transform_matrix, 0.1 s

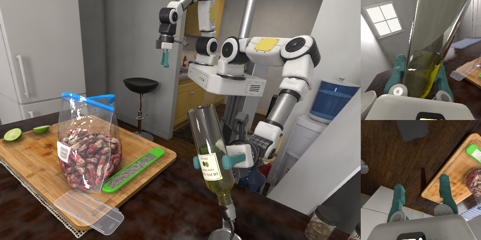R 337 47 327, 0 0 -100, 0 100 0, 72. L 327 658 220, 90 41 15, 43 -73 -53, 60. Camera 483 935 432, -26 -88 -39, -97 23 12
right matrix: -1.000 0.000 -0.001 0.337 0.000 1.000 -0.003 0.047 0.001 -0.003 -1.000 0.327; gripper: 0.072
left matrix: 0.110 0.425 0.898 0.327 -0.537 -0.735 0.414 0.658 0.836 -0.528 0.148 0.220; gripper: 0.060

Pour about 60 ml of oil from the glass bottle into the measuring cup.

right matrix: -1.000 0.000 0.000 0.337 0.000 1.000 -0.002 0.047 0.000 -0.002 -1.000 0.327
left matrix: 0.110 0.425 0.898 0.326 -0.537 -0.735 0.414 0.658 0.836 -0.528 0.148 0.221; gripper: 0.051
